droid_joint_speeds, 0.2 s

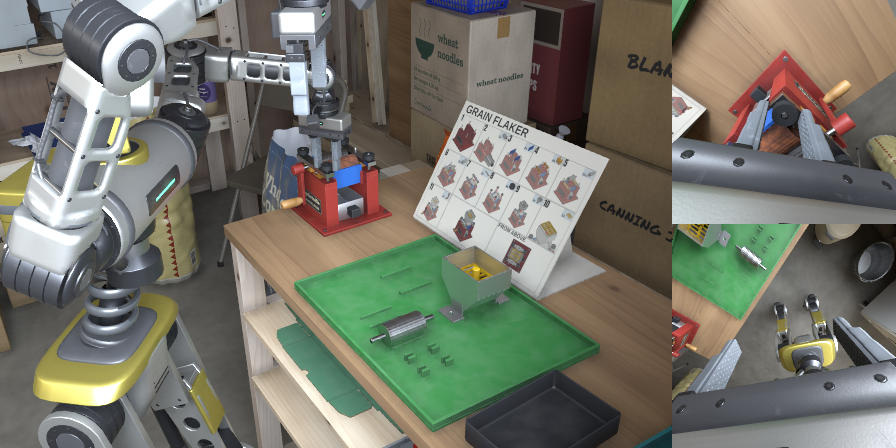R joints 157 -4 -119 61 -19 103 -125, 339 39 506, 0 0 -100, 0 -100 0, 110. L joints 65 113 -73 104 -82 82 -116, 241 563 164, 0 0 -100, -95 30 0, 37. Torso joints 451. Base. Camera 564 -904 817, -18 86 -48, 98 18 -5

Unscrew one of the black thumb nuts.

[0.00, -0.01, 0.00, -0.04, 0.00, 0.03, -0.01, 0.00, 0.09, 0.00, -0.03, 0.01, -0.02, 0.05, -2.24, 0.66, -0.007, 0.000, 0.000, 0.00]
